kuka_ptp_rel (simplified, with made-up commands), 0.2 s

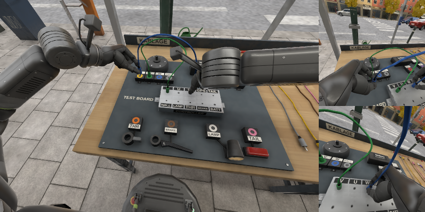R joints 116 32 -101 123 62 -85 120, 480 -65 69, 9 21 -97, 93 -38 0, 0, tips 15 36 124, 16 57 126, 6 44 69, -10 40 61, -21 40 55. L joints 71 59 -47 122 71 -62 75, 504 141 129, 4 -67 -74, -100 -5 0, 0, tips 13 -37 125, 15 -60 126, 7 -44 65, -10 -43 58, -22 -41 52. Torso joints 188. Base. Camera 148 11 419, 57 9 -82, 12 -99 -2

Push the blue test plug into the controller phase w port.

R: PTP_REL {A1 -0.67, A2 -0.16, A3 -0.37, A4 0.15, A5 -0.87, A6 0.09, A7 0.52}
R: GRIP(0.6)
R: SET_middle({middle_x 0.0, middle_y 0.1, middle_z -2.6})
R: SET_ring({ring_x 0.1, ring_y -0.1, ring_z -2.5})
R: SET_little({little_x -0.6, little_y -0.2, little_z -1.4})
L: GRIP(0.0)
